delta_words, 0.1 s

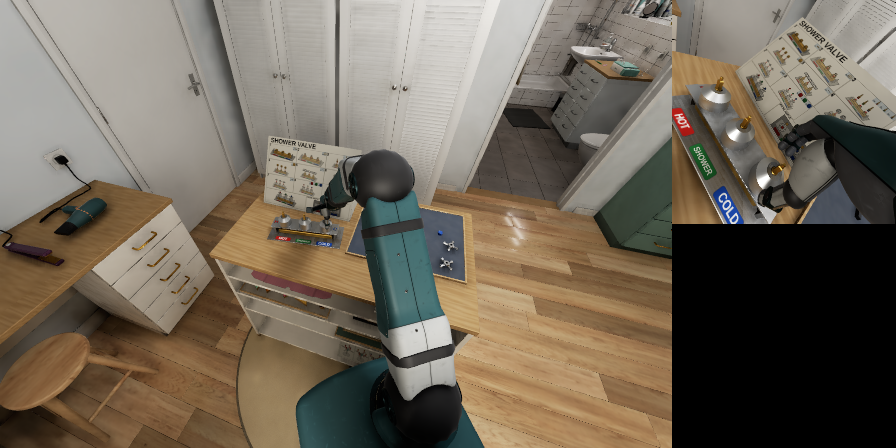R -44 673 703, -7 100 0, -16 -1 99, 61, tips 15 8 125, 24 83 125, 6 84 126. Base. Head -16 46. Camera 775, 0 71 71, 100 0 0

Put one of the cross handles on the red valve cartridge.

R up 30 tipaway 0 open 1t500501500i500502500m500501500
